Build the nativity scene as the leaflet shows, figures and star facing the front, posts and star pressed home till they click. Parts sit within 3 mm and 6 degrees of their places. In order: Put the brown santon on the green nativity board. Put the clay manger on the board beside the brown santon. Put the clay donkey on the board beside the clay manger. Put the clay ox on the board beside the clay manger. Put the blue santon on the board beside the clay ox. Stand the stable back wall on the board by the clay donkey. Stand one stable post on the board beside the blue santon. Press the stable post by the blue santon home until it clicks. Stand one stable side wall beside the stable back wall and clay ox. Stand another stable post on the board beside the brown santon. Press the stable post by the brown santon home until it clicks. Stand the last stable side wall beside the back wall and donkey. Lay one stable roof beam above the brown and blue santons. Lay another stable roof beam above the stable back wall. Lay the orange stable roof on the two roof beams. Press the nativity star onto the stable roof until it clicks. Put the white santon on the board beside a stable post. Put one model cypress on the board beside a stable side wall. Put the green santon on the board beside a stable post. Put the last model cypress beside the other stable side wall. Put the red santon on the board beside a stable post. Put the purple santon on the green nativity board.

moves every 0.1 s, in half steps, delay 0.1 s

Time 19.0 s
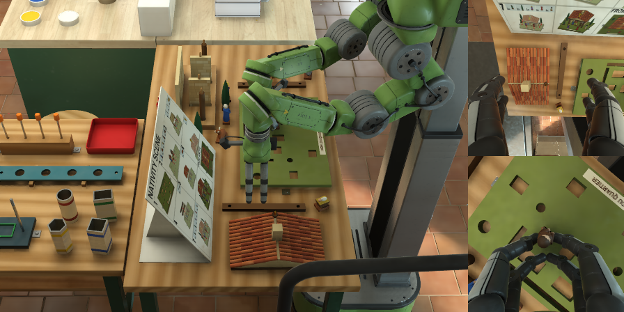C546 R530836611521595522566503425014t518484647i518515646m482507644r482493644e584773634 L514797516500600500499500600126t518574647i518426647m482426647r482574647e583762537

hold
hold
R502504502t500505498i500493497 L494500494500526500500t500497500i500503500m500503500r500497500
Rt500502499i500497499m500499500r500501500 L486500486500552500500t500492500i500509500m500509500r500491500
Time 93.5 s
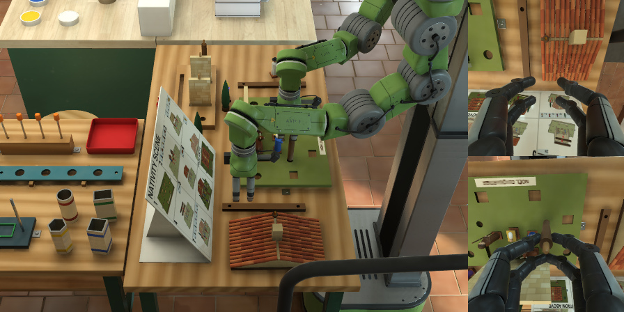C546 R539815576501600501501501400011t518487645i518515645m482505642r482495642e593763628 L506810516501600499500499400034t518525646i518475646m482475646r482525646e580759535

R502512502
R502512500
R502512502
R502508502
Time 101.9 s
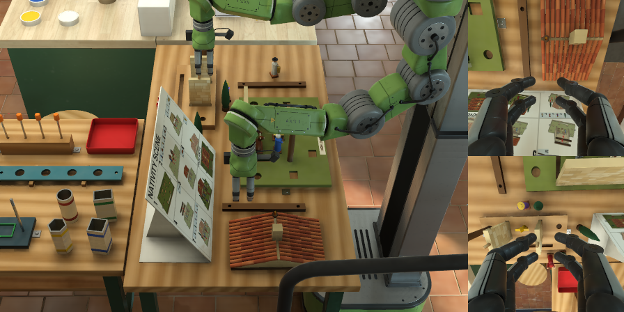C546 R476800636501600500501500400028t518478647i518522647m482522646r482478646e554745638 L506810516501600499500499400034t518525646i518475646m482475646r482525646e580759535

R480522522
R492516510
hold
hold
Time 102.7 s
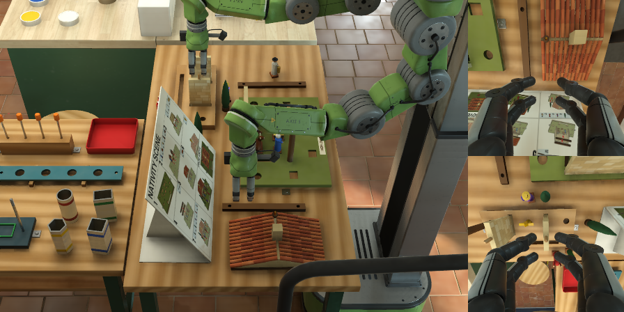C546 R472804640500600500501500400028t518478647i518522647m482522646r482478646e550745640 L506810516501600499500499400034t518525646i518475646m482475646r482525646e580759535

R504542498500500498500
R504554500
R502554500
R502548500
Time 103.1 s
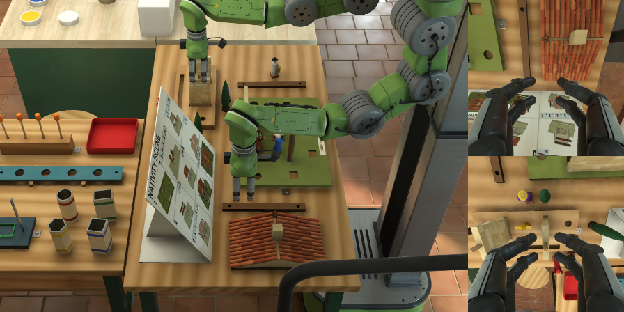C546 R472813640501600500501500400028t518478647i518522647m482522646r482478646e549747640 L506810516501600499500499400034t518525646i518475646m482475646r482525646e580759535

R502536500t500503500i500496499m500498500r500502500
R504524500t500508500i500490499m500492500r500508500
R504512500t500503500i500496499m500497500r500503500
Rt500509497i500486496m500487496r500513496
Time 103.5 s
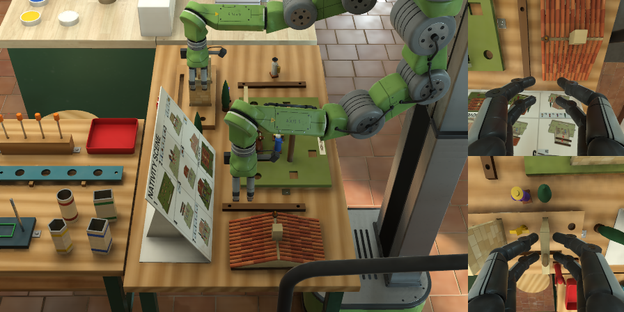C546 R472820639501600500501500400018t518483647i518517646m482518647r482482647e549750640 L506810516501600499500499400034t518525646i518475646m482475646r482525646e580759535

R502500500t500503500i500497500m500497500r500503500
Rt500504501i500497501m500497501r500503501
Rt500501500i500498500m500498500r500503500
Rt500510495i500484493m500484493r500515493
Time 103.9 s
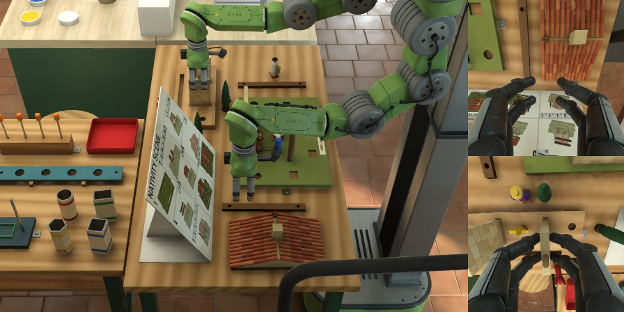C546 R472821639500600500501500400010t518486647i518513646m482514647r482487646e549750640 L506810516501600499500499400034t518525646i518475646m482475646r482525646e580759535

Rt500518490i500473485m500473485r500526486
R504496502t500519489i500472483m500472483r500527484
R504480502t500518490i500473484m500473484r500526485
R502462500m500474485
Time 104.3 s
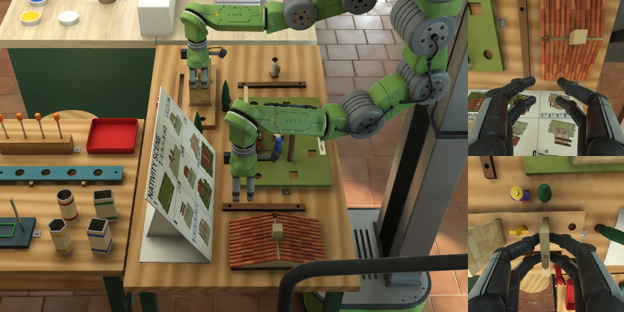C546 R472820640501600500501500400006t518488645i518510645m482511645r482489645e549750640 L506810516501600499500499400034t518525646i518475646m482475646r482525646e580759535

R502446500r500526486
R502440500
R502446500
R502460500
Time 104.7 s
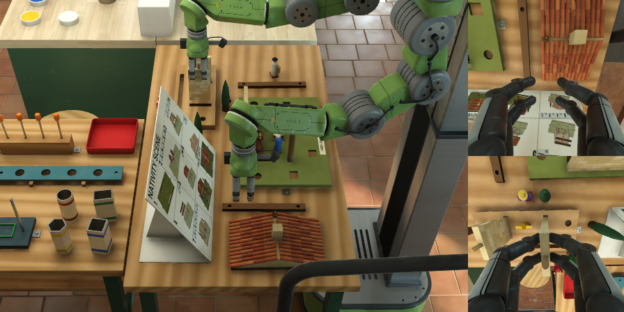C546 R472809639500600500501500400006t518488645i518510645m482511645r482489645e549748640 L506810516501600499500499400034t518525646i518475646m482475646r482525646e580759535

R502478500
hold
hold
B500501500
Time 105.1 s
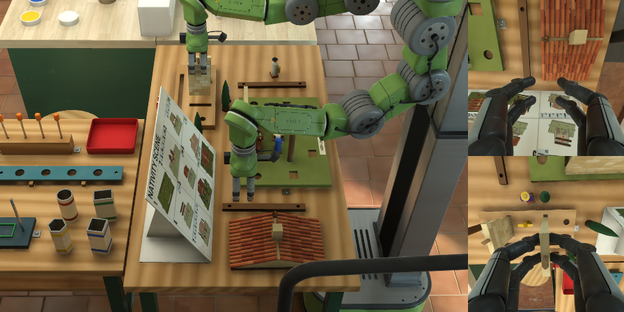C546 R472806639500600500501500400006t518488645i518510645m482511645r482489645e549746640 L506810516501600499500499400034t518525646i518475646m482475646r482525646e580759535

B500509500
R504498500 B500522500
B499534499
Rr500525487 B499540499
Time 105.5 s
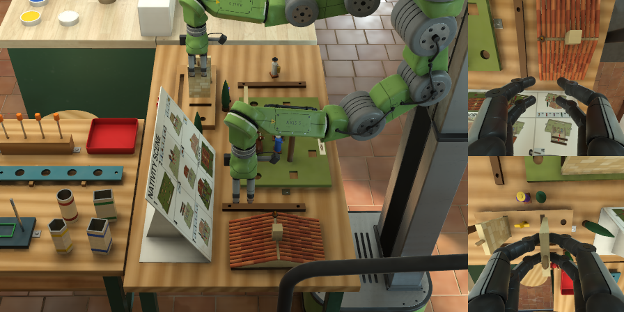C546 R472806636501600499501499400006t518488645i518510645m482511645r482489645e549746636 L506809512501600498500498400034t518525646i518475646m482475646r482525646e580759531

B499538500
B500528500
B500513500
hold
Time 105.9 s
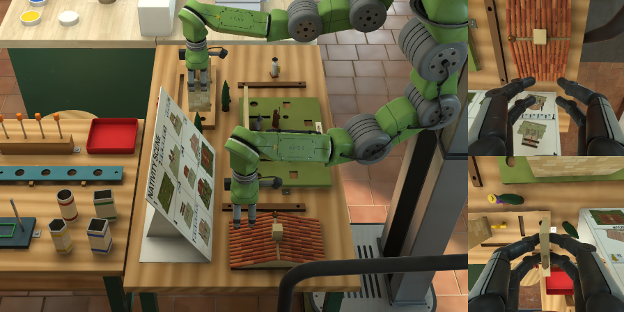C546 R473805617500600501501501400006t518488645i518510645m482511645r482489645e550746621 L507810493501600500500500400034t518525646i518475646m482475646r482525646e580759516

hold
hold
hold
hold
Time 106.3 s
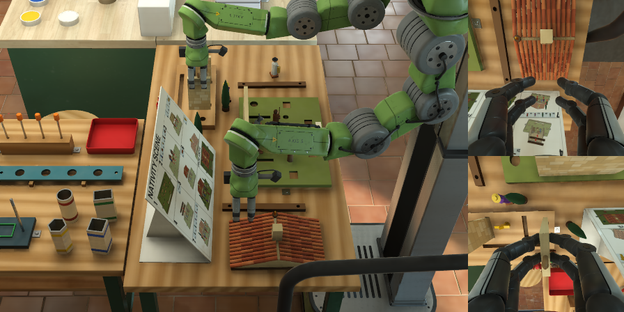C546 R473806622501600499500499400006t518488645i518510645m482511645r482489645e550746621 L506809498501600498499498400034t518525646i518475646m482475646r482525646e580759515

hold
hold
hold
hold
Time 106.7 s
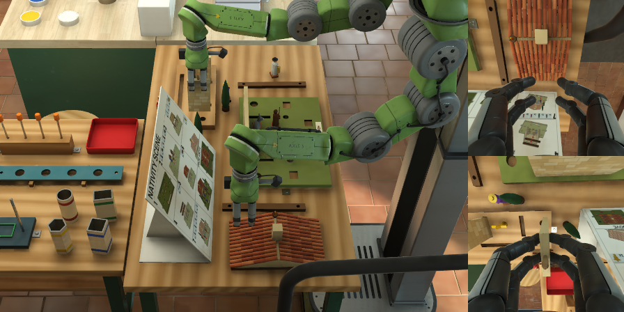C546 R473806619500600500501500400006t518488645i518510645m482511645r482489645e550746620 L507810495501600500500500400034t518525646i518475646m482475646r482525646e580759515

Ri500473484r500524488
R502484502
R502458498
R508432492
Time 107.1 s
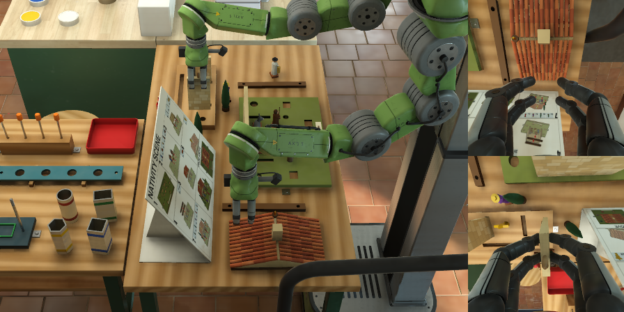C546 R472802620500600500501500400006t518488645i518510645m482511645r482489645e550744620 L506810497501600499500499400034t518525646i518475646m482475646r482525646e580759515

R520418484
R539422469
R561440451
R575456439
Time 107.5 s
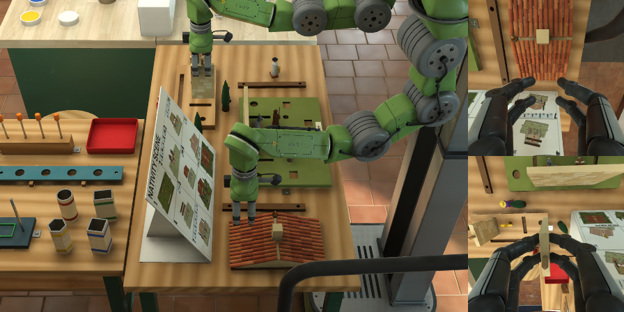C546 R478788615499600500501500400006t518488645i518510645m482511645r482489645e553741619 L507810496501600499500499400034t518525646i518475646m482475646r482525646e580759515

R581460433
R579460431
R579462431498502498500
R579472431
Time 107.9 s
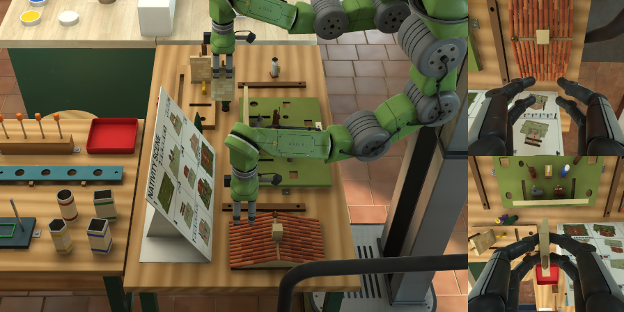C546 R494779601499600500500500400006t518488645i518510645m482511645r482489645e566740614 L507810496501600499500499400034t518525646i518475646m482475646r482525646e580759515

R581488431
R579504433
R575514437
R567516445
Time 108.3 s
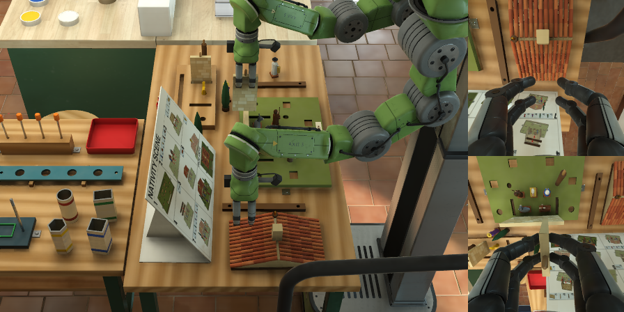C546 R510778587499600499500499400006t518488645i518510645m482511645r482489645e578741611 L507810496501600499500499400034t518525646i518475646m482475646r482525646e580759515

R557516453
R545522465
R532536477i500473483m500473485r500523489e520520500
R520558486
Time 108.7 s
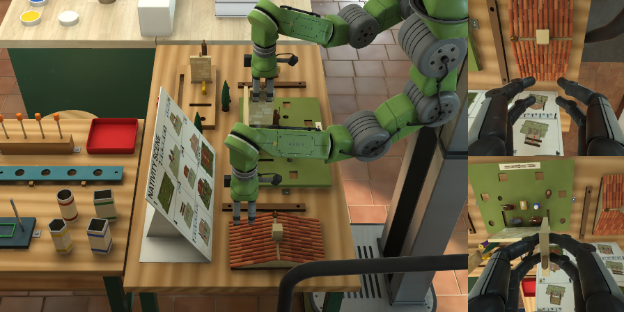C546 R520782577500600500500500400006t518488645i518510645m482511645r482489645e585745610 L507810496501600499500499400034t518525646i518475646m482475646r482525646e580759515

R510584494e512548504 Le498498500
R504600498
R502602502
R500586502
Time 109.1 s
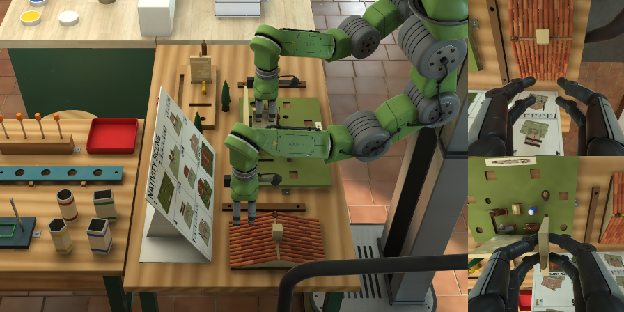C546 R522800576501600500500500400006t518488645i518509644m482510645r482488646e588754611 L507810496501600499500499400034t518525646i518475646m482475646r482525646e580759515

R502566502e508524506
R502542502e506512504
hold
hold
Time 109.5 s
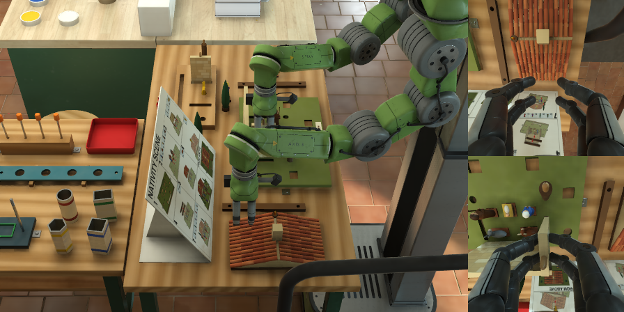C546 R522813576501600499500499400006t518488645i518509644m482510644r482488646e589760612 L507810496501600499500499400034t518525646i518475646m482475646r482525646e580759515

R502498500
hold
hold
hold
R500498498506502502500
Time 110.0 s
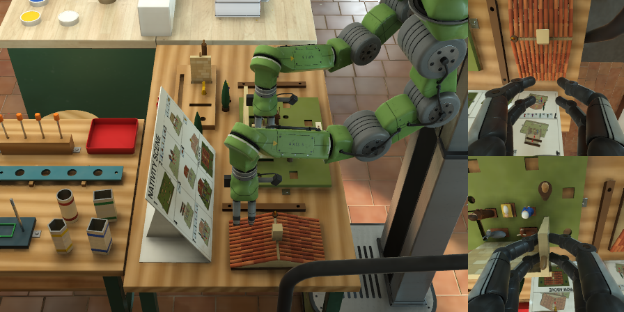C546 R522813576500600499500499400006t518488645i518509644m482510644r482488646e589761612 L507810496501600499500499400034t518525646i518475646m482475646r482525646e580759515

R500498496510502502500
R502502496508500500500
R502506498
R502506500
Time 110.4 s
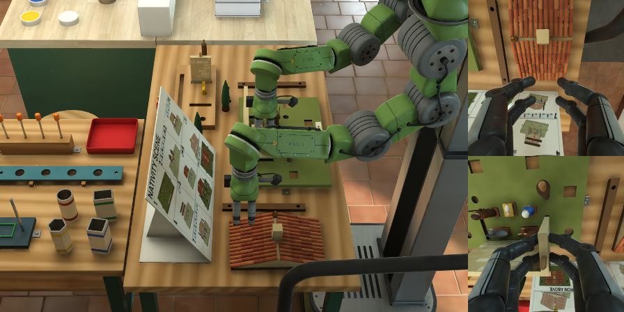C546 R522813575500600504499504400006t518488645i518509644m482510644r482488646e588761611 L507810496501600499500499400034t518525646i518475646m482475646r482525646e580759515

R502504502
hold
hold
hold
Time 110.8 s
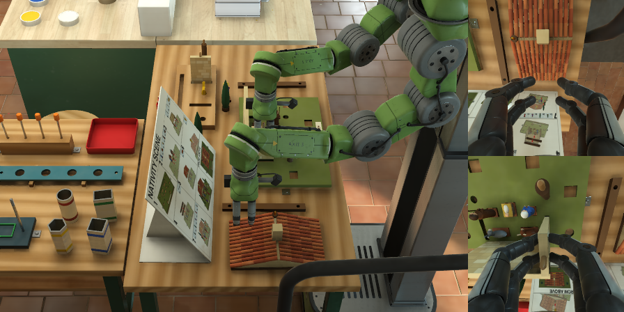C546 R521815575500600504499504400006t518488645i518509644m482510644r482488646e588761610 L507810496501600499500499400034t518525646i518475646m482475646r482525646e580759515

R502502500
R504504498
R504508500
R502508500500498502500
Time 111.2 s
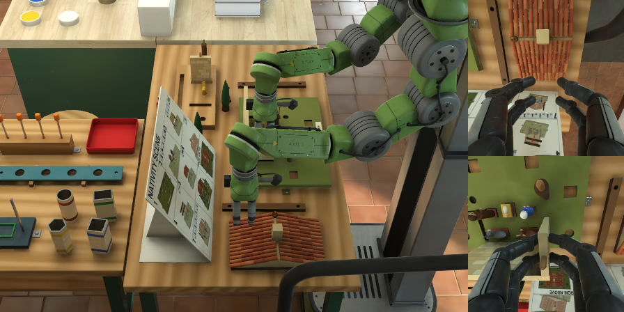C546 R522815575500600505499504400006t518488645i518509644m482510644r482488646e588761610 L507810496501600499500499400034t518525646i518475646m482475646r482525646e580759515

R502510502
R502510502
R502512502
R500510500
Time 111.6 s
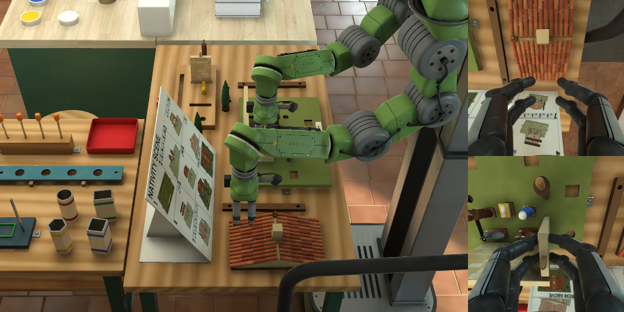C546 R522818575499600505500505400006t518488645i518509644m482510644r482488646e589762611 L507810496501600499500499400034t518525646i518475646m482475646r482525646e580759515

R500510500
R502510500
hold
R504502502
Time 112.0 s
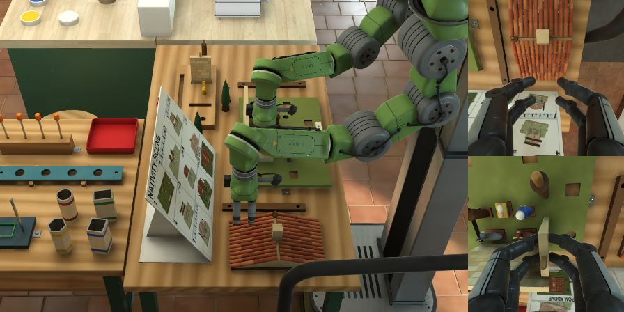C546 R521820575499600505500505400006t518488645i518509644m482510644r482488646e589763611 L507810496501600499500499400034t518525646i518475646m482475646r482525646e580759515

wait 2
Rt500510495i500486493m500486493r500512495
R502500502t500501500i500499500m500499500r500501500
Rt500499500i500501500m500501500r500499500
Rt500499500i500501500m500501500r500499500
Rt500498500i500501500m500502500r500499500
Rt500498500i500502500m500502500r500498500
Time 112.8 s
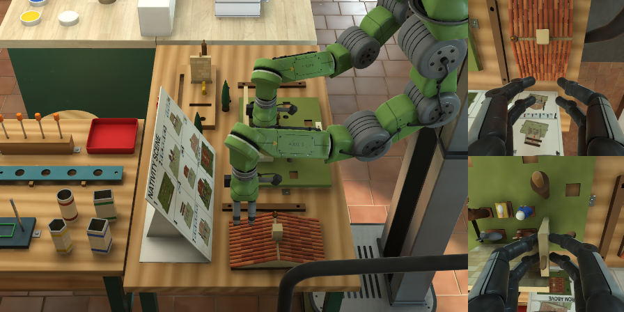C546 R522820575499600505500505400010t518485645i518511645m482512645r482486646e589763611 L507810496501600499500499400034t518525646i518475646m482475646r482525646e580759515

Rt500493501i500508501m500508501r500493500
R502494502i500509501m500508501r500493500
R502474500m500507501
R502452500i500504501
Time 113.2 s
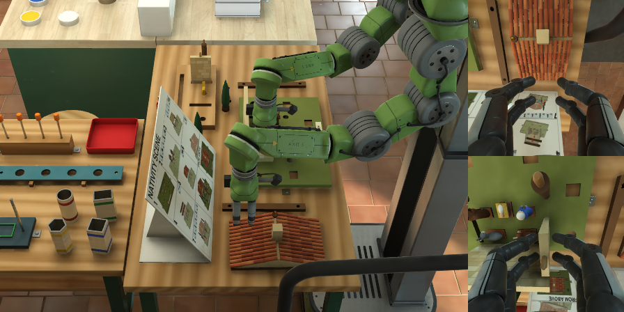C546 R522820575499600505500505400024t518479646i518519646m482519646r482480646e589763611 L507810496501600499500499400034t518525646i518475646m482475646r482525646e580759515

R500426504500498500500i500502501
R498412510500492498500t500498500i500503500m500503500r500498500
R483424536500478498500i500502500
R469448563500464498500
